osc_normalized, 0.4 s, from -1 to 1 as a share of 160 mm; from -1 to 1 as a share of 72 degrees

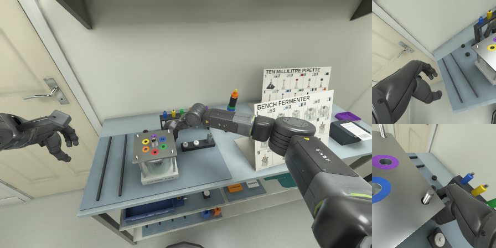R 561 -45 860, -14 21 -97, 84 54 0, 20, tips 15 30 124, 23 65 125, 6 65 125, -9 41 57, -21 40 52. L 415 253 1056, 0 0 -100, -100 -8 0, 40, tips 15 -19 125, 24 -74 126, 6 -75 126, -10 -40 66, -21 -39 59. Base. Head -13 41. Camera 90 -17 1404, 71 -16 -68, -22 -98 1

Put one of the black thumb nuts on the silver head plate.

[0.001, 0.000, 0.549, 0.000, -0.002, 0.044, 0.90, 0.000, 0.000, 0.000, 0.000, 0.000, 0.000, 0.000, 0.000, 0.000, -0.003, 0.016, -0.009, -0.003, 0.008, -0.006, 0.000, 0.000, 0.000, 0.000, 0.000, 0.000, 0.15, 0.000, 0.000, 0.000, 0.000, 0.000, 0.000, 0.000, 0.000, 0.000, 0.000, 0.000, 0.000, 0.000, 0.000, 0.000, 0.000, 0.000, 0.000, 0.000, 0.000]
